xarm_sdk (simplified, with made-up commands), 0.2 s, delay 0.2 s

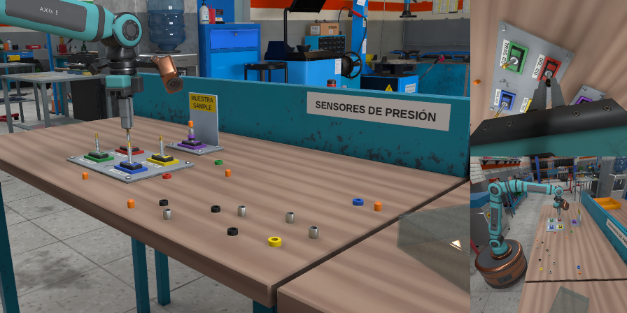R 743 330 84, 0 0 -100, 54 84 0, 10. Camera 542 -873 296, 36 90 -25, 92 -38 -2
arm.set_servo_cartesian([742.7, 329.8, 83.7, 179.7, 0.0, 147.0])
arm.set_gripper_position(80)

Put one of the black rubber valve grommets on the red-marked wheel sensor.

arm.set_servo_cartesian([742.2, 329.8, 76.6, 180.1, 0.1, 115.9])
arm.set_gripper_position(58)
